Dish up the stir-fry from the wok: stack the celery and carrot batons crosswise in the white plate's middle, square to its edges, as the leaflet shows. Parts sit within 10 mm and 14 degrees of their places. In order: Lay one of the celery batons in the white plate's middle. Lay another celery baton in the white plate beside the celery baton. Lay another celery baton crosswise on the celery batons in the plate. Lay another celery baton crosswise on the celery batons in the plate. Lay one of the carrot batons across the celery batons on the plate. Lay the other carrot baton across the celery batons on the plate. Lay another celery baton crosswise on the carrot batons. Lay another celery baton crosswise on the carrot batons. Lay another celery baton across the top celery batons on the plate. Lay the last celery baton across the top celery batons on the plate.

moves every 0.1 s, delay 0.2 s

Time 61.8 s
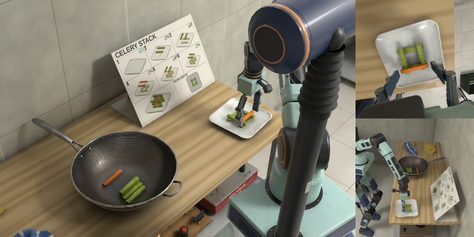C540 R569796605500600500565500576100e575663545

R476476485
R466475479
R460478474500499500500
R456482472
R455484471
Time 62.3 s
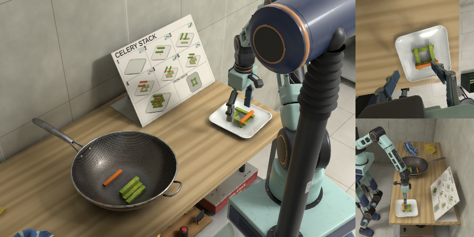C540 R557785598500600500565500576101e570654538

R454486471
R455488471499499500500
R454490471
R453491471
R453492470
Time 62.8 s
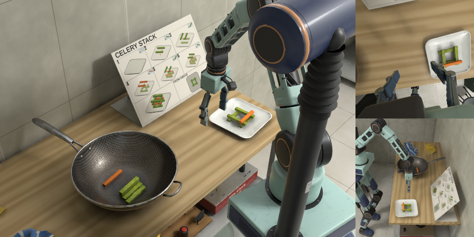C540 R532777583500600500564500577100e558645527

R454494470
R453495470500499501500
R453496471
R453497471499499500500
R453499471499499500500
